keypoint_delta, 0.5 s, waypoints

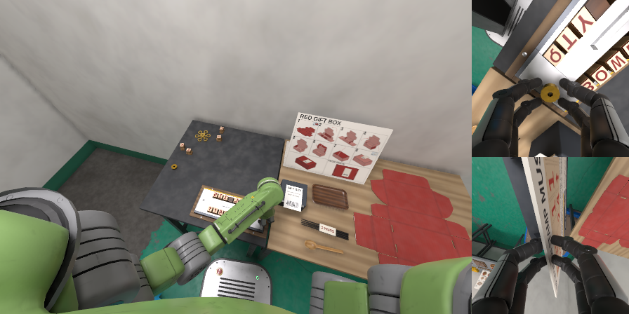R 655 424 -214, 34 93 -15, 0 16 99, 0, tips 19 -7 146, 18 7 146, -18 7 146, -18 -6 146. L 111 803 246, 0 100 0, -41 0 91, 26, tips 19 21 146, 18 -21 147, -18 -21 146, -18 21 147. Base. Head 8 55. Camera 1672, 0 82 57, 100 0 0

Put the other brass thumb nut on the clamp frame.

R499499502502498494501500503t500525484i499465477m499465476r499537472 L480471512498500505502500497t500500500i500500500m500499500r500500500 B500500500 E500499
